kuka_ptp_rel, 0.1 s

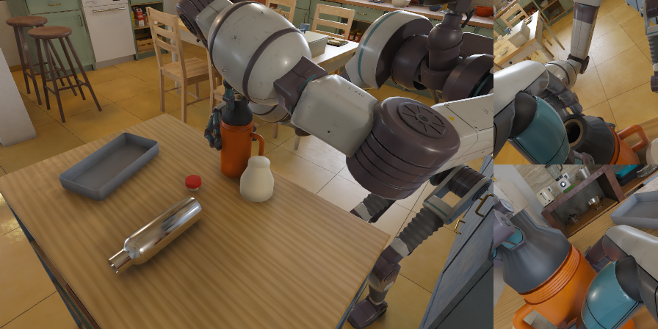R joints 34 35 9 128 77 -63 49, 612 -191 112, 3 91 -40, 100 -4 0, 87, tips 22 8 154, 29 118 157, 6 113 155. L joints 124 10 -76 83 126 -92 -69, 613 -181 242, 1 -1 -100, 83 55 0, 59, tips 21 -18 153, 34 -98 155, 9 -98 155. Torso joints 378. Base. Camera 922 501 581, -36 -72 -60, -91 41 5

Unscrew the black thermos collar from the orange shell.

R: PTP_REL {A1 0.01, A2 -0.01, A3 -0.16, A4 0.08, A5 -0.21, A6 0.03, A7 0.11}
R: GRIP(72.5)
L: PTP_REL {A1 0.42, A2 -0.78, A3 -0.61, A4 -0.99, A5 0.66, A6 -2.15, A7 -3.91}
L: GRIP(50.2)
L: SET_index({index_x 0.0, index_y 1.2, index_z 0.0})
L: SET_middle({middle_x 0.0, middle_y 1.8, middle_z 0.0})
